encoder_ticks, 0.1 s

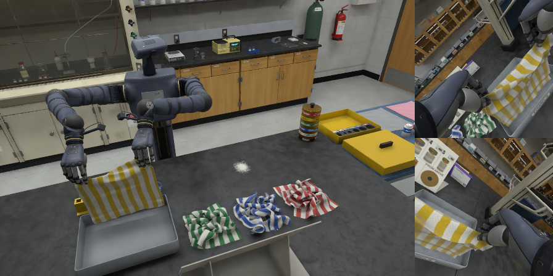R joints 113 40 -112 74 -100 47 -140, 735 -258 268, 21 1 -98, 98 5 21, 0, tips 16 40 126, 23 54 127, 3 52 127, -13 47 122, -27 48 109. L joints 95 7 -77 66 53 -71 49, 703 -45 283, 20 -4 -98, -96 20 -21, 0, tips 15 -35 125, 21 -48 125, 4 -49 127, -13 -47 122, -28 -49 109. Torso joints 729. Base. Camera 1571 103 899, -84 11 -52, 16 99 -5
3338,2502,771,2896,906,2580,457,0,16,40,126,23,54,127,3,52,127,-13,47,122,-27,48,109,3133,2131,1170,2804,2654,1238,2611,0,15,-35,125,21,-48,125,4,-49,127,-13,-47,122,-28,-49,109,729,0,0,2048

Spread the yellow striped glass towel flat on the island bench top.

3346,2506,774,2900,916,2594,448,0,18,67,115,20,38,120,4,43,122,-12,47,122,-27,48,109,3138,2132,1174,2811,2659,1226,2612,0,17,-60,115,19,-36,119,5,-40,122,-13,-47,122,-28,-49,109,729,0,0,2048
